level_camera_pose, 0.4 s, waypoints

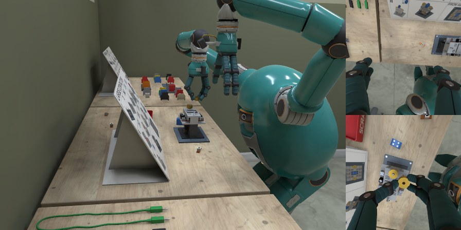R 108 289 1110, 0 100 0, 90 0 44, 15, tips 0 -18 145, 12 15 147, -12 14 146. L 151 168 798, 0 100 0, -14 0 99, 126, tips 0 75 145, 12 -74 147, -12 -74 147. Base. Camera 443, 1 32 95, 100 -3 0
R527572527500600500590500544015t500500500i500500500m500500500 L538542449500600500486500599126t500500500i500500500m500500500 B500500500

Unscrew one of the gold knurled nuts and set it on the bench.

R529582542500600501594500466000t500521490i500481492m500483492
